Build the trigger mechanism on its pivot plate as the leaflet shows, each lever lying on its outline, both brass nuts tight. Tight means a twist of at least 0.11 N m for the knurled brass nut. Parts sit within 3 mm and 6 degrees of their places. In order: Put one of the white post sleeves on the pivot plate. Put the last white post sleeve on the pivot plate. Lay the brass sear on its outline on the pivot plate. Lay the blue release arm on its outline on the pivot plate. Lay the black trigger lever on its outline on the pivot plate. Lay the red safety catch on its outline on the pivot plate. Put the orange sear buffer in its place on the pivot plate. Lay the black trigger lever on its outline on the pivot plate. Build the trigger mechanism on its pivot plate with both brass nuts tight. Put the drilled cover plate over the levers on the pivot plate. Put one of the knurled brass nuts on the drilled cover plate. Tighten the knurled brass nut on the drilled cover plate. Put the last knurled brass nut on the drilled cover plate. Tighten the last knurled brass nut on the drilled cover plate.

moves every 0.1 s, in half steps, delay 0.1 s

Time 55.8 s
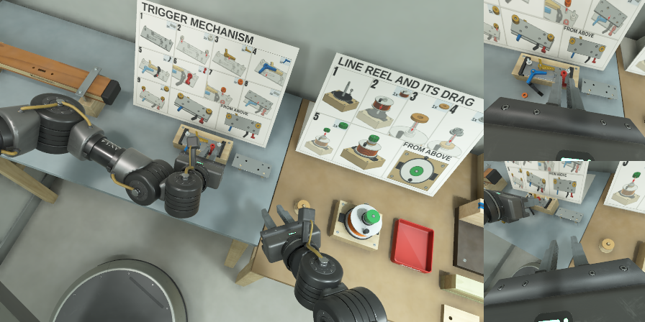C565 R533675300477564573595500530025e564609193 L497692343522562576596500472011e416653336

L500510500
L500508500
hold
hold
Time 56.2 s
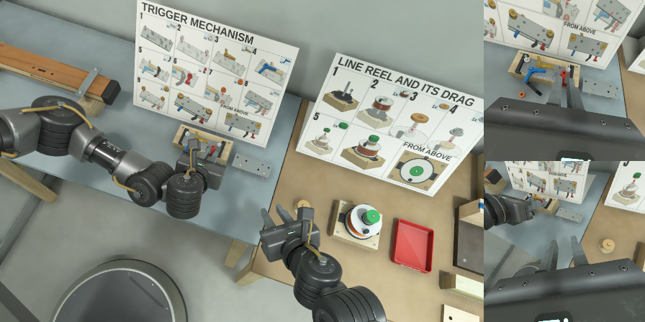C565 R533675300477564573595500530025e564609193 L497693343523562575596500471011e416653335

hold
hold
L500500500
hold
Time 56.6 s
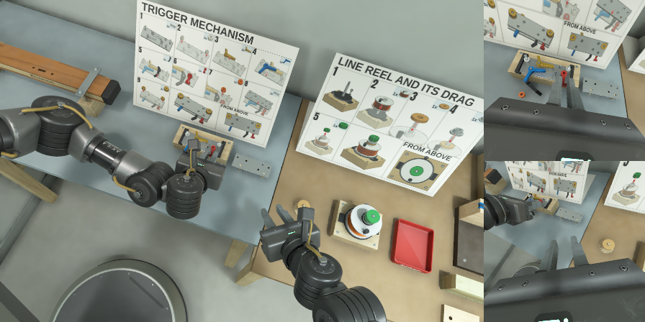C565 R533675300477564573595500530025e564609192 L497693343523562575596500471011e416653335

hold
L500500500
L502502501
hold
L500504500
L500504500
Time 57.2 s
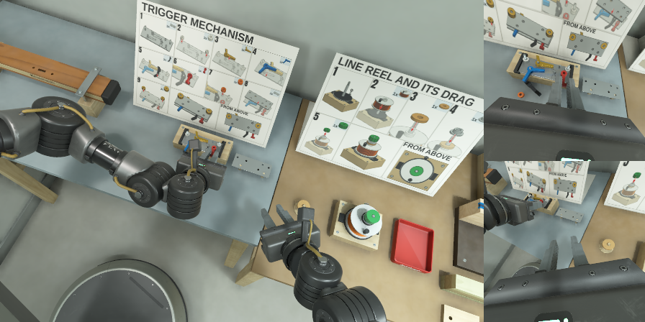C565 R533675300477564573595500530025e564609192 L498694343523562575596500471011e416653335

L500504500
L500502500
L498502499
L498504499
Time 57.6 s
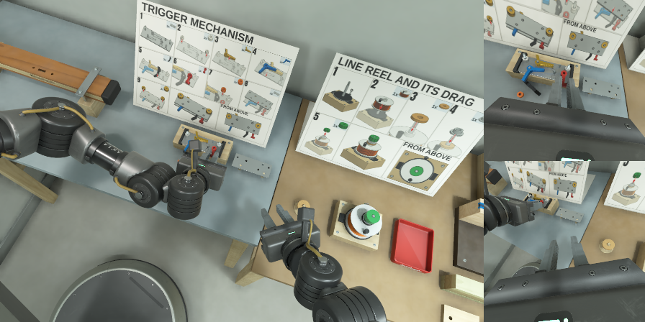C565 R533675300477564573595500530025e564609192 L498695343523562575596500471011e416654335

L500504500
L500506500
L500506500
L500508500
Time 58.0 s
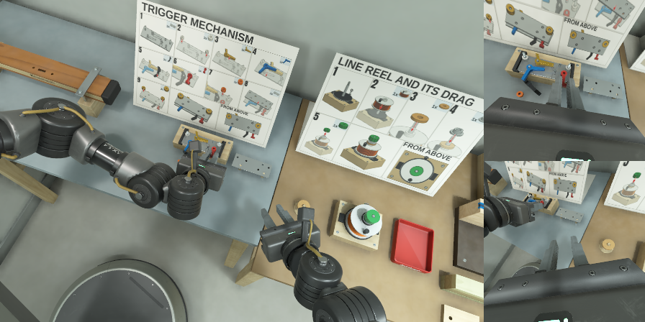C565 R533675300477564573595500530025e564609192 L498696343523562575596500471011e416654335

L500508500
L498508499
hold
hold
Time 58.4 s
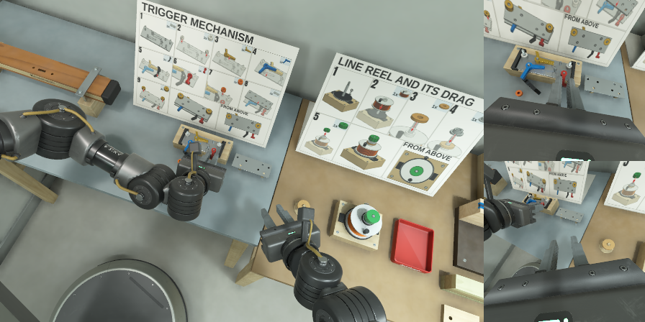C565 R533675300477564573595500530025e564609192 L498697343523562575596500471011e416654334

hold
L500500500500500500515
L500500500500500500504
hold
hold
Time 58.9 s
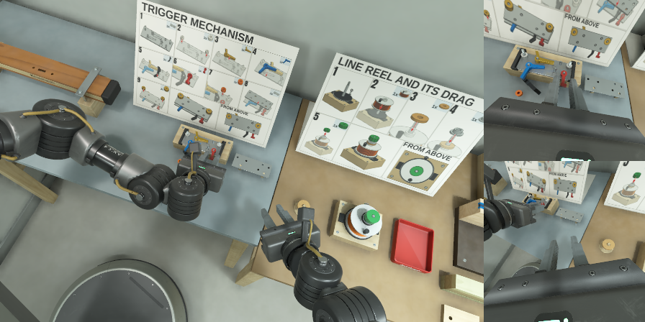C565 R533675300477564573595500530025e564609192 L498697343523562575596500471022e416654334

hold
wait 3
L500486500
L497472501500504500512
L482460501500518500500
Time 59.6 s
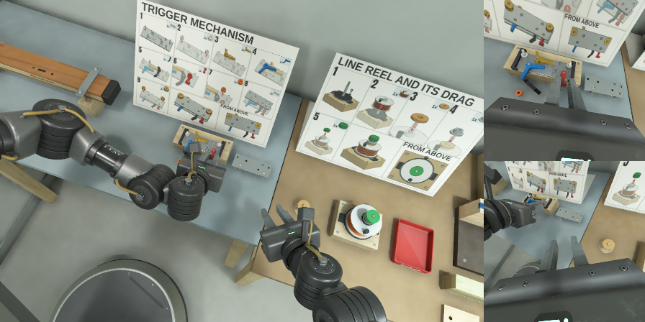C565 R533675300477564573595500530025e564609192 L498696343523562575596500471015e415654335

L462460502500536500500
L439486505500556500500
L424516505500568500500
L420538503500572500500e328520547
